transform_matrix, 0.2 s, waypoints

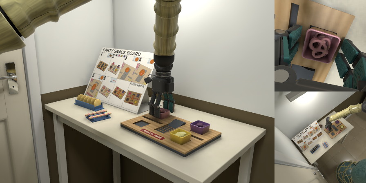R 815 -194 45, 0 2 -100, 99 -13 0, 76. Base. Camera -22 -773 417, 73 63 -27, 65 -76 0
matrix: 0.126 0.992 -0.001 0.815 0.992 -0.126 0.016 -0.194 0.016 -0.003 -1.000 0.045; gripper: 0.076
base: 0.000 0.000 0.000

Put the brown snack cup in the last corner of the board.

matrix: 0.126 0.992 0.000 0.818 0.992 -0.126 0.016 -0.194 0.016 -0.002 -1.000 0.066
base: 0.000 0.000 -0.001
